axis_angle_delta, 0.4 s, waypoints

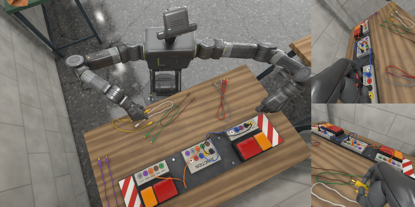R 434 -147 984, -19 34 -92, 87 49 0, 1, tips 20 34 107, 18 55 110, 7 46 62, -10 44 56, -22 42 51. L 423 466 1043, 0 0 -100, -69 72 0, 15, tips 17 -26 107, 17 -68 107, 6 -43 74, -10 -40 66, -21 -39 59. Base. Camera 640 -61 1781, -31 -3 -95, 1 100 -4

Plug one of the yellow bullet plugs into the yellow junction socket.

right position: 0.0 0.1 0.0; rotation: -0.89 0.23 0.38 0.1; gripper: 0.0; thumb: 0.1 2.1 -1.6; index: 0.6 -2.7 -2.3; middle: 0.0 0.0 -0.1; ring: 0.0 0.1 -0.1; little: 0.1 0.0 0.0
left position: 0.0 0.1 -0.1; rotation: -0.72 -0.62 0.31 0.1; gripper: 1.5; thumb: 0.0 0.0 0.0; index: 0.0 0.0 0.0; middle: 0.0 0.0 0.0; ring: 0.0 0.0 -0.1; little: 0.0 0.0 -0.1
base: 0.6 0.1 10.9
